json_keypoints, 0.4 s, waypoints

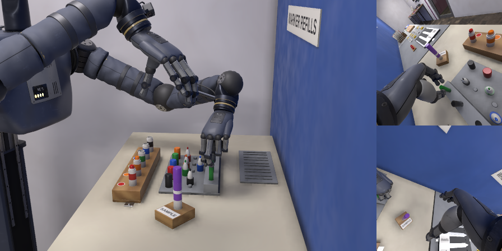R 580 -131 324, 0 0 -100, 100 0 0, 96, tips 15 -12 123, 21 106 124, 4 106 125, -13 107 122, -28 104 102. L 601 85 93, 0 0 -100, 2 100 0, 16, tips 15 -32 125, 24 -62 126, 7 -63 125, -9 -40 66, -21 -38 59. Base. Camera 945 -867 517, -38 87 -31, 92 39 -1
{"right": {"points": [580.1, -131.1, 443.7, 521.9, -131.1, 323.7, 637.9, -131.0, 323.6], "thumb": [15.0, -12.0, 123.1], "index": [21.1, 105.6, 124.2], "middle": [4.0, 106.3, 125.3], "ring": [-12.5, 106.7, 121.6], "little": [-28.1, 104.4, 102.2]}, "left": {"points": [600.6, 85.9, 213.5, 601.1, 103.3, 93.4, 600.5, 67.7, 93.5], "thumb": [14.8, -31.7, 124.7], "index": [24.3, -61.8, 125.8], "middle": [6.7, -62.8, 125.5], "ring": [-9.4, -39.6, 65.8], "little": [-21.1, -38.5, 59.1]}, "base": [0.0, 0.0, 0.000]}

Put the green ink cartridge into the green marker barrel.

{"left": {"points": [600.8, 85.7, 209.1, 601.2, 95.3, 89.1, 600.9, 75.3, 89.1], "thumb": [14.8, -37.5, 124.3], "index": [23.6, -53.6, 125.8], "middle": [6.7, -54.2, 125.5], "ring": [-9.5, -39.6, 66.0], "little": [-20.4, -38.6, 58.6]}, "base": [-0.1, 0.0, 0.000]}
